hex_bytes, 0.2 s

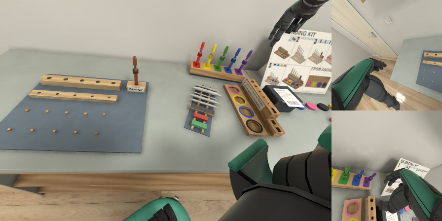R 439 155 536, 2 100 3, 50 -3 86, 50, tips 15 14 125, 24 79 125, 6 80 125, -10 40 66, -22 39 60. L -452 -77 97, 0 100 0, 76 0 -65, 96, tips 15 12 123, 21 -106 124, 4 -106 125, -13 -107 122, -28 -104 102. Base. Head -32 39. Camera 1213, 9 76 65, 99 -12 0

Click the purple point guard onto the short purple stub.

done
